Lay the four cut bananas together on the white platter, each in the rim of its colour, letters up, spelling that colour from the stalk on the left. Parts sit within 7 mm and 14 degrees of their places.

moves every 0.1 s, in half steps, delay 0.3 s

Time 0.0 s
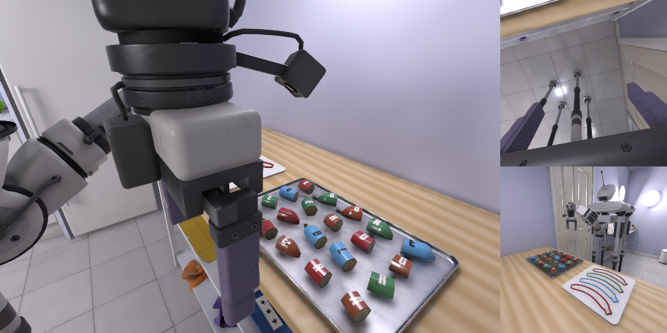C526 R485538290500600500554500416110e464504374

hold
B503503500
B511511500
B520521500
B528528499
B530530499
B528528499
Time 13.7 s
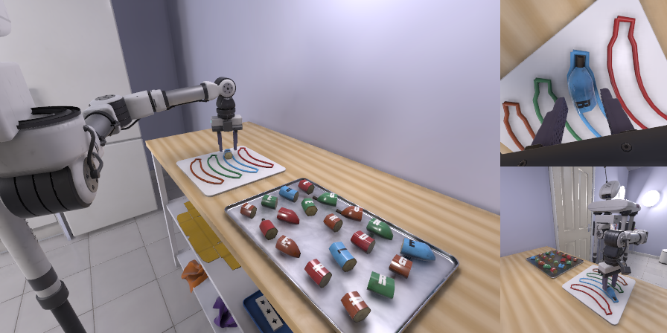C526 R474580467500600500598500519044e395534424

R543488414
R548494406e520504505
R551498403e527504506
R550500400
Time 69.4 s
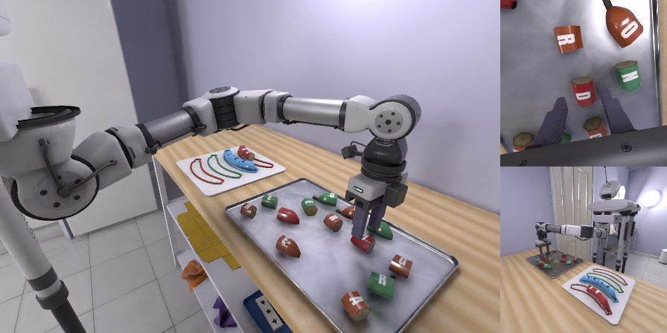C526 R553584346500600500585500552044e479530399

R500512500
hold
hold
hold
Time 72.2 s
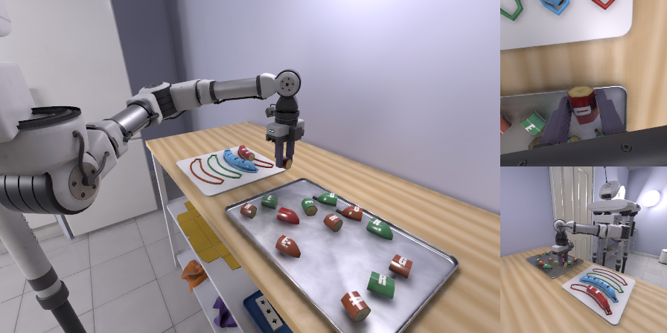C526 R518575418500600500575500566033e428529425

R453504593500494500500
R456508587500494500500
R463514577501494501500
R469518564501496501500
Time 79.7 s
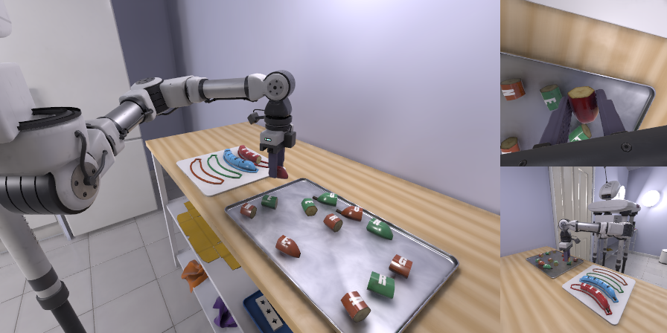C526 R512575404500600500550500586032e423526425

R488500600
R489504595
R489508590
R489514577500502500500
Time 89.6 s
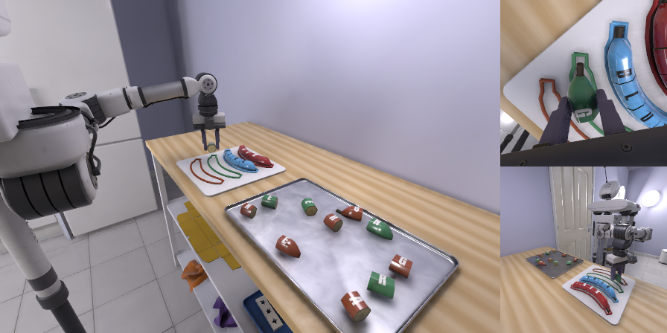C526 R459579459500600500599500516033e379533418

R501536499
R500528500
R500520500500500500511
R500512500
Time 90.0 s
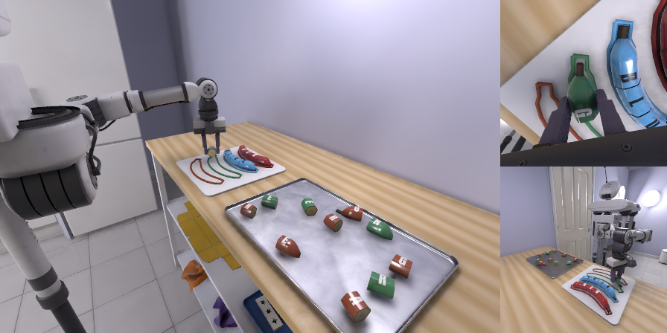C526 R459585459500600500599500516033e378537419

hold
hold
hold
hold
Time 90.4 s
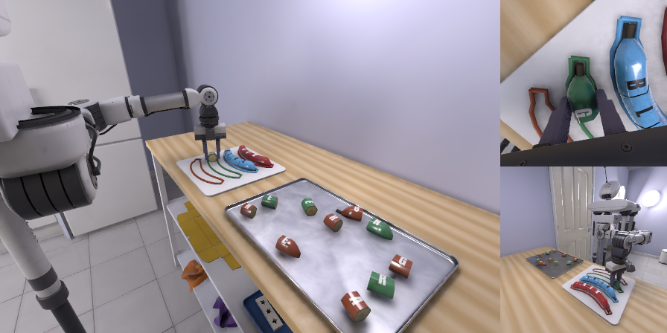C526 R459589459500600500599500516033e378538419

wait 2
R500486500
R500472500
R501456496
R507448490500498500500
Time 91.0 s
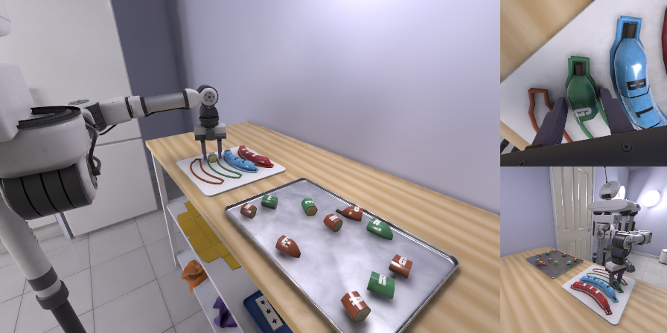C526 R459589459500600500599500516044e378538419

R519454474500494500500
R530466455500490500500
R542478436500488500500
R551488420500486500500
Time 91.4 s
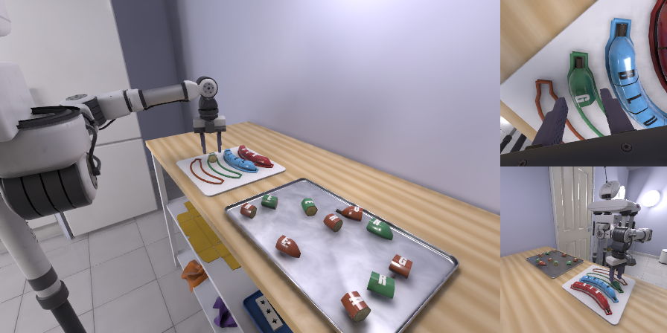C526 R460579457500600500598500517044e379533419

R558496412500484500500
R559498411500482500500
R559500411500484500500
R557500411500484500500
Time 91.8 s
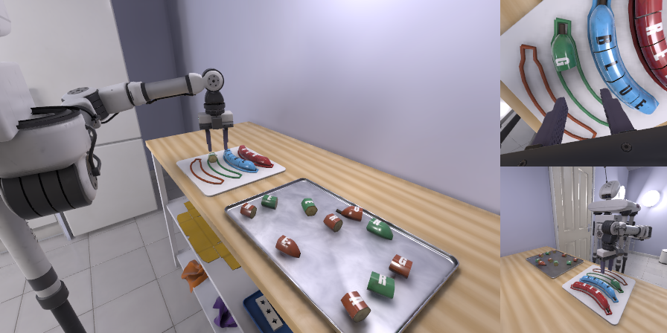C526 R470575443500600500596500526044e384529420

R558500409499482499500
R560500411499482499500
R560500411499484499500
R560500411500484500500
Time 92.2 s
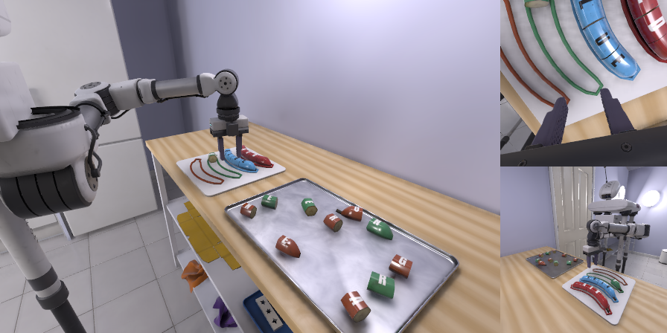C526 R482575423500600501592500538044e394526422

R558500412500484500500
R558500412499484499500
R559500411499482499500
R560500411500482500500
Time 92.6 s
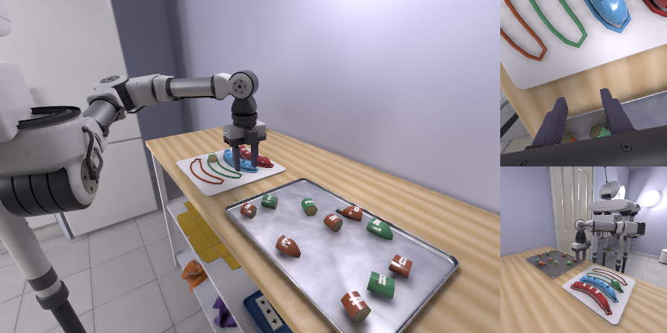C526 R495575404500600501587500550044e409522424

R560500411500484500500
R560500411499484499500
R557500411499482499500
R557500411500482500500
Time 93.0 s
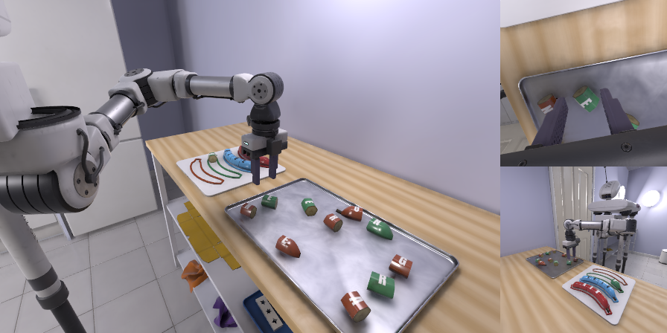C526 R507575385500600501580500560044e428518422

R560500411500484500500
R560500411499484499500
R558500412500484497500
R559500411501484499500
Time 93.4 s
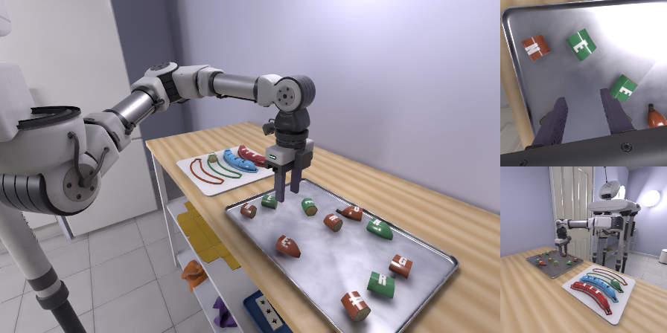C526 R520575366499600500571500570044e448515415

R560500411500484500500
R560502411499484499500
R555506415499484499500
R551510420501484499500
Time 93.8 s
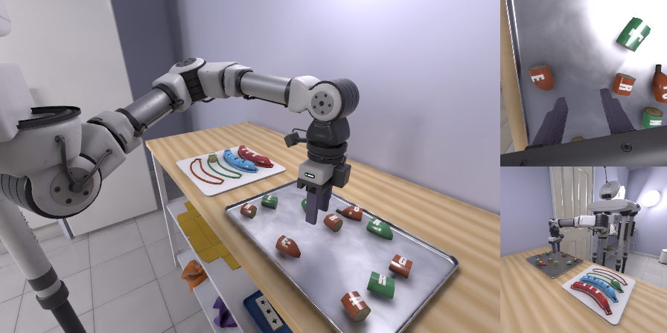C526 R532575346499600501562500578044e467513404

R545516430501486499500
R538520443499490499500
R528520460499492499500
R519516474
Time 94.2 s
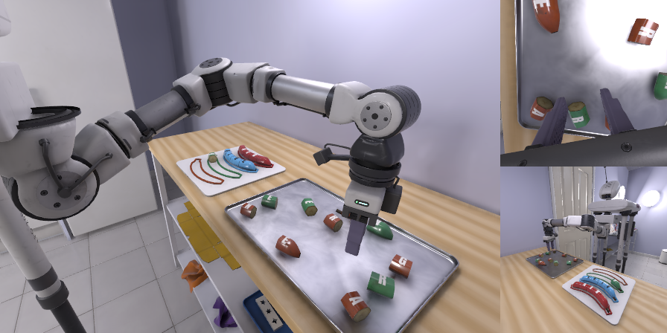C526 R544577328500600501553500585044e481514390

R508508485
R503502494500500500500
hold
hold
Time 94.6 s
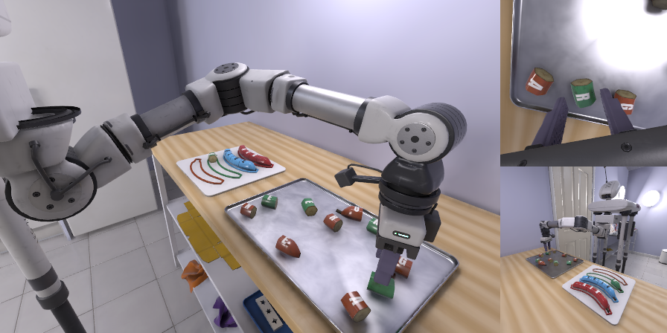C526 R549581320500600500548500588044e486516385

R500518503500502500500
R502538504500504500500
R502548504
R500542500500502500488
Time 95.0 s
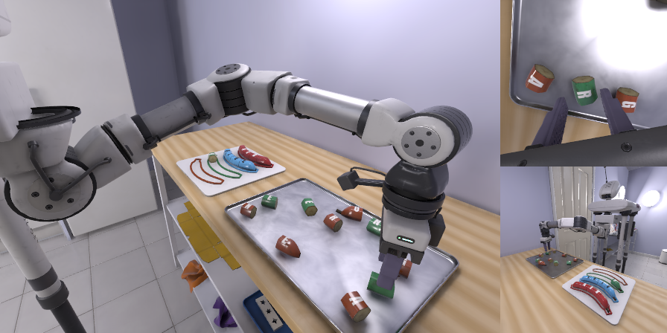C526 R549581320500600500548500588044e486517385

R500526500
hold
R500502500
hold
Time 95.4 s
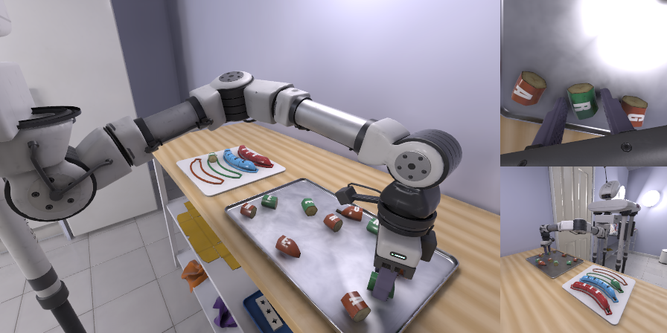C526 R550590321500600500550500586044e488521385

hold
R500486500
R499472501
R497456503
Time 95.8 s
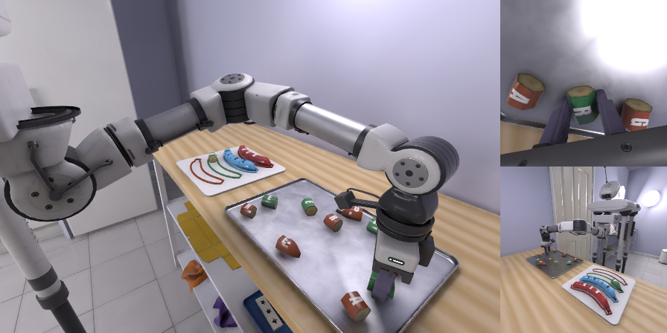C526 R550590321500600500550500586033e488521386

R495448509
R483452528500504500500
R468464547500508500500
R454472566500510500500
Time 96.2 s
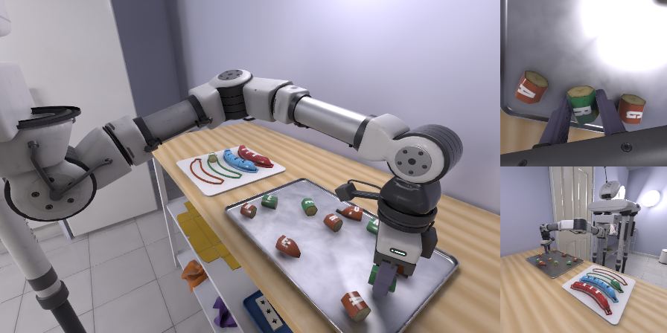C526 R549584321500600500550500586033e486517386

R444478579500512500500
R440488586499512501500
R439496588499512501500
R438500589500514500500
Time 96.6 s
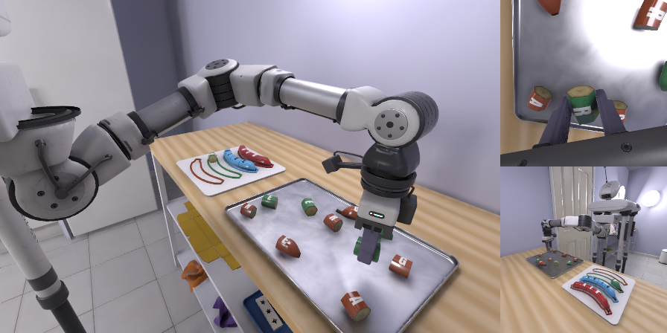C526 R542576332500600500555499583033e474513397

R439500591500514500500
R439500591500514503500
R438500589500512503500e412518547
R439500588500512500500e408520541
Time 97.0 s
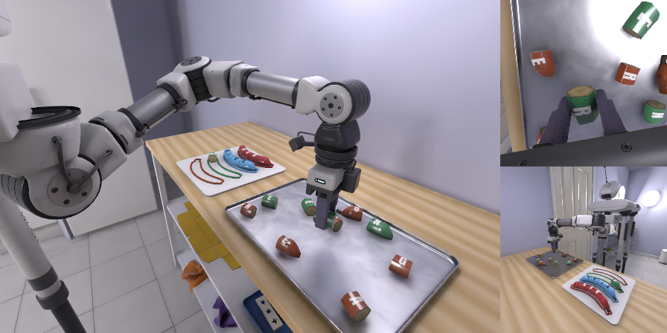C526 R529575351501600500563499577033e456513411

R438500589500512500500
R438500589501514501500
R438500589501514501500
R440500589500512500500
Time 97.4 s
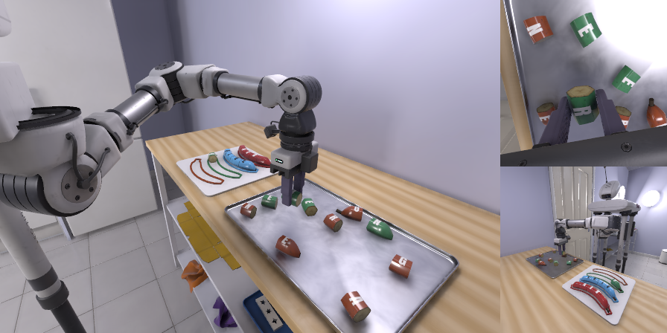C526 R516575371501600500570500571033e436517420

R441500589499512501500
R438500589500514503500
R438500589501514501500
R438500589500512500500
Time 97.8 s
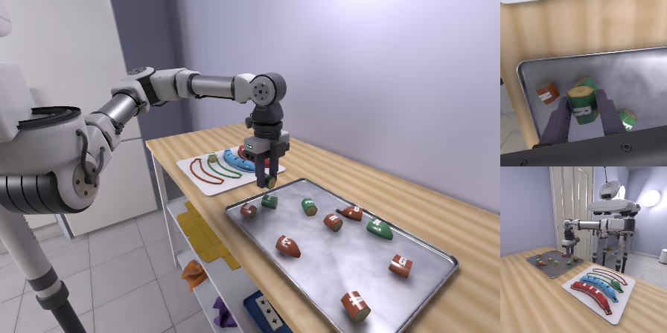C526 R501575392500600500578500563033e415520424

R439500591500512500500
R441500589501514501500
R439500588501514501500
R438500589500512500500
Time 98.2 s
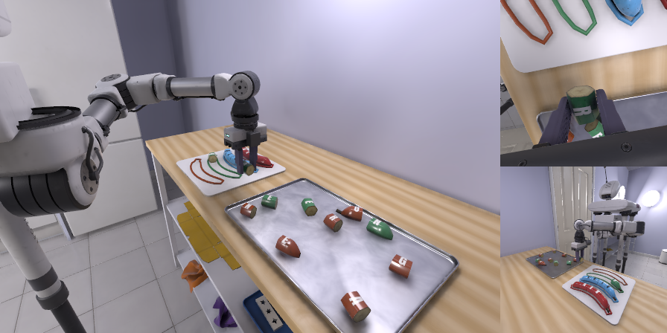C526 R489575409500600499583500556033e397524423

R438502589500512500500
R440504586501512501500
R446508580501512501500
R452514570500512500500
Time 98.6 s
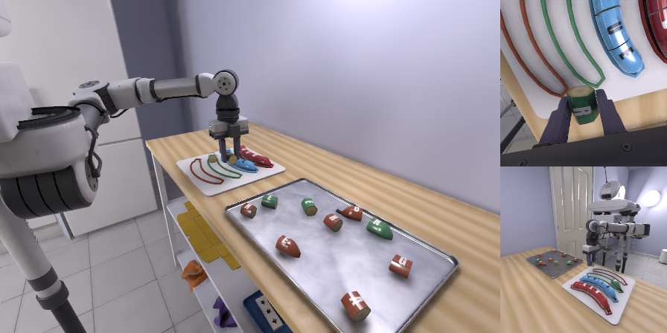C526 R476575429501600499588500548033e385528420

R460518559500508500500
R472516542501506501500
R483512525
R492508512
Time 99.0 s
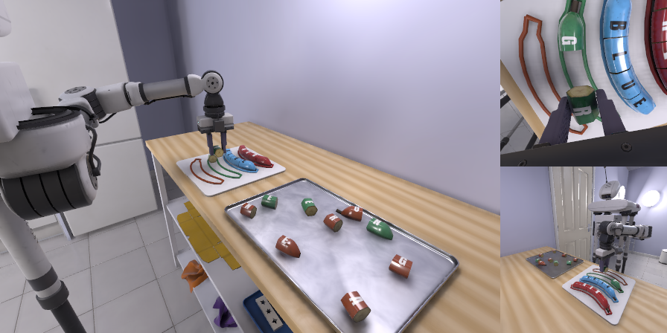C526 R465577445500600499592500540033e378531418

hold
hold
hold
hold
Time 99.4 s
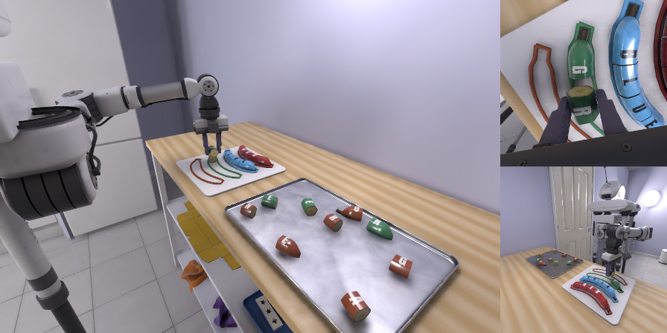C526 R461580450500600500593500538033e378532418

R500512500
R500526500500502500500
R499536501
R499536501500502500500
R499528501500502500500
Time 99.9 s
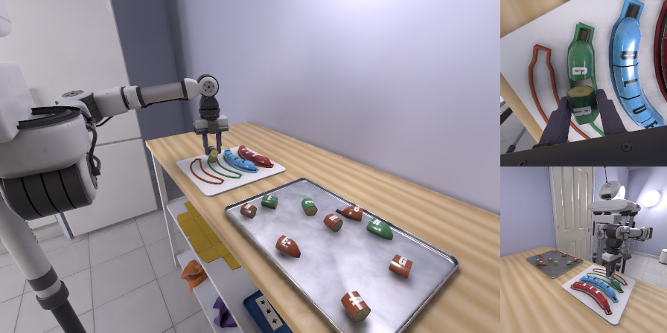C526 R462581450500600500593500538033e377533418

R500520503500502500511
R500512503500500500500
R499506501500498500500
hold
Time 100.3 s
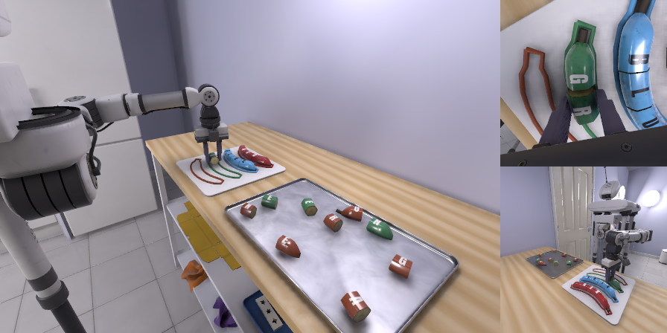C526 R461588450500600500593500536033e377536418

hold
hold
hold
hold
